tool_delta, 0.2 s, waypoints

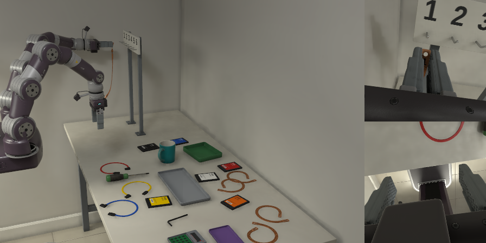R -390 702 1879, 0 100 0, 40 0 -92, 94. L -411 433 2463, 92 5 38, 38 1 -93, 12. Base. Camera 923, 0 34 94, 100 -1 0

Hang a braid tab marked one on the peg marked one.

R499500500500500500500 L496501508501500501488 B500500500
